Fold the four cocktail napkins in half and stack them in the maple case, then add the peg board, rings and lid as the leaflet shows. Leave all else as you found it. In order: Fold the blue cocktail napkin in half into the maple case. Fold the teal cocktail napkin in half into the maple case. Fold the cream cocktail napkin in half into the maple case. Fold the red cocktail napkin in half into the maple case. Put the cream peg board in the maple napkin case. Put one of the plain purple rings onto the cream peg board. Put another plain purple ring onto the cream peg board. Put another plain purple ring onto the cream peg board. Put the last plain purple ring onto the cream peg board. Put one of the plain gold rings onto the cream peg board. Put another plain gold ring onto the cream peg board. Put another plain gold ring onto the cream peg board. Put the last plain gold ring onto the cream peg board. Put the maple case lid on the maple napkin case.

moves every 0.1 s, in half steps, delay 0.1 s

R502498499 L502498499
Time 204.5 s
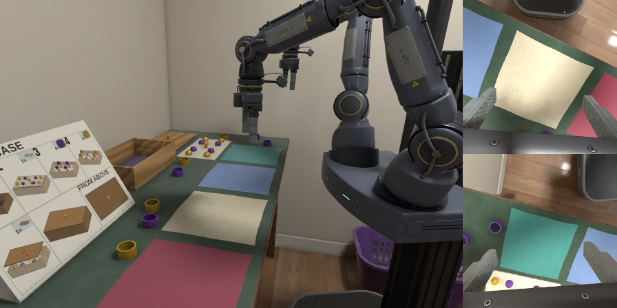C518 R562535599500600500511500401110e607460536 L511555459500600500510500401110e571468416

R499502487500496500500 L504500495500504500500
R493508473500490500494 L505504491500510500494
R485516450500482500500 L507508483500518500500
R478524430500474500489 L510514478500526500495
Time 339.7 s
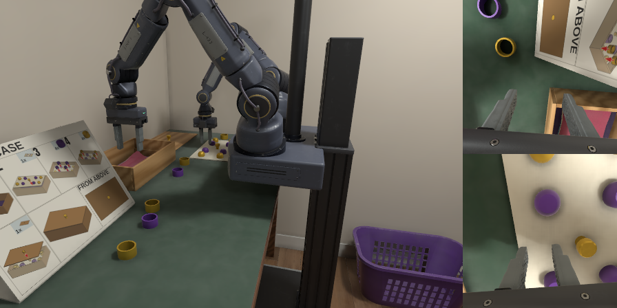C518 R467607619502600500597498477030e503479615 L420571476500600500403500524058e468460442

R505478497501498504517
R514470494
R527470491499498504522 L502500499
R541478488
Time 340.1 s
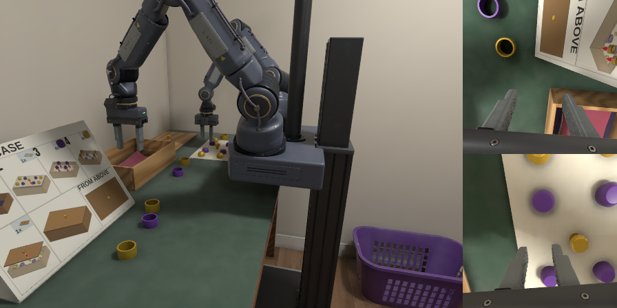C518 R469603618500600501597500478030e506476614 L420571476500600500403501524058e468460442

R549490487499498502526
R552500485
R549506487
R538508490
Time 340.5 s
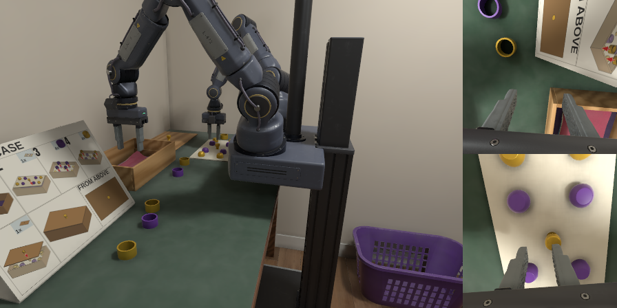C518 R479601616499600500598501479037e511471613 L421571476500600500403501524058e468460442

R523508492
R511506497
hold
hold
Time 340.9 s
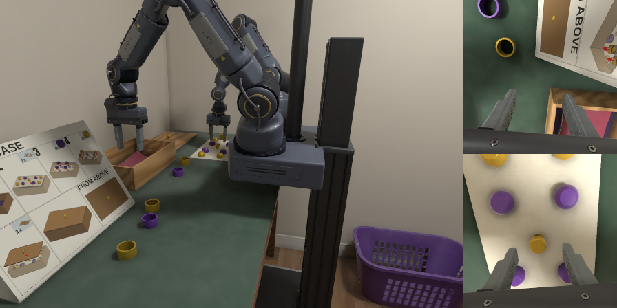C518 R483603615499600500598501479056e512471613 L420571476500600500403501524058e468460442

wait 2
R498502499
R496506499501500498500
R496510499
R498510499
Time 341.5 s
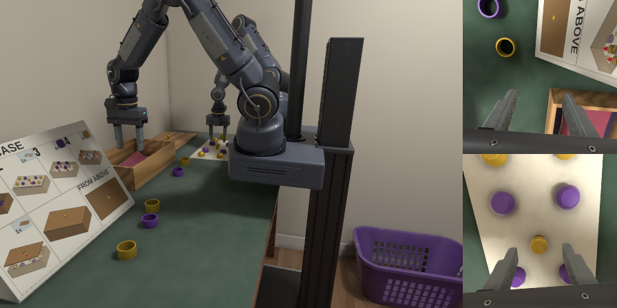C518 R482603615499600500598501479056e511471613 L421571476500600500403501524058e468460442

R502510501
R502512499
R502512499
R500510500
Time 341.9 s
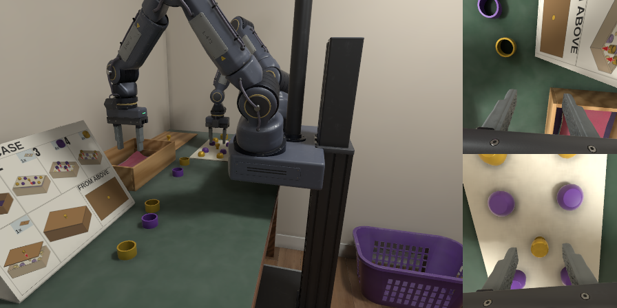C518 R482606615500600500598500479056e508473613 L421571476500600500403501524058e468460442

R500510500
R502512499
R502512499
R502510499
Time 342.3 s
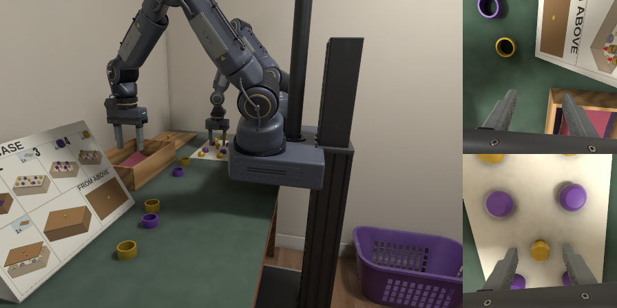C518 R482608615500600500598500479056e506475614 L421571476500600500403501524058e468460442

R501510498
R501510498
R500508500
R502504501
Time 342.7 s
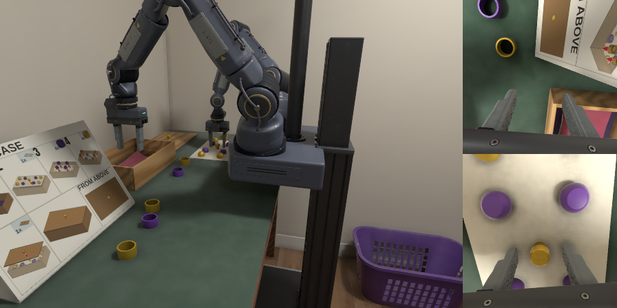C518 R482611615500600500598500479056e504477614 L421571476500600500403501524058e468460442

R502502499
hold
hold
hold
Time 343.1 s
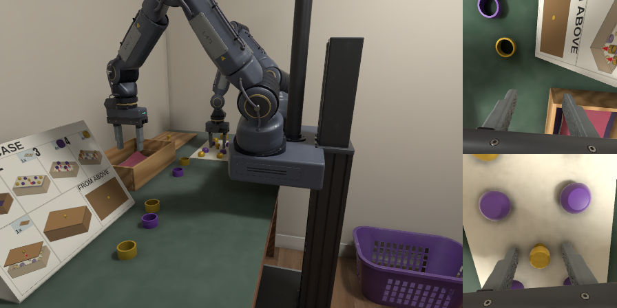C518 R482612615500600500598500479056e504478614 L421571476500600500403501524058e468460442

R502500501498500499488
R503500503498500499478
hold
hold
hold
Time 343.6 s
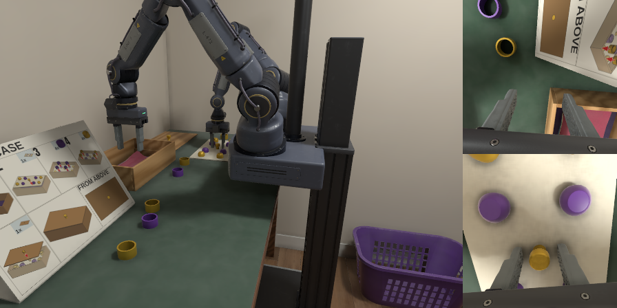C518 R482612615500600499598500479036e505478615 L421571476500600500403501524058e468460442

R501498498500500500494
hold
hold
R502500501500500500494
